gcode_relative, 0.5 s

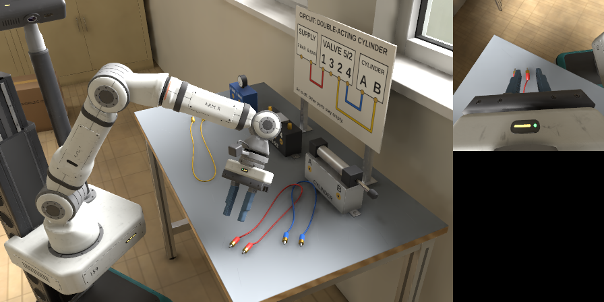R 569 121 83, -3 -64 -76, -100 4 0, 31. Base. Camera 1006 -527 765, -48 69 -54, 84 54 -6

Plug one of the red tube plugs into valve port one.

G91 G1 X5.0 Y-5.3 Z-52.8 A-0.1 B-0.4 C-1.0 S30.8
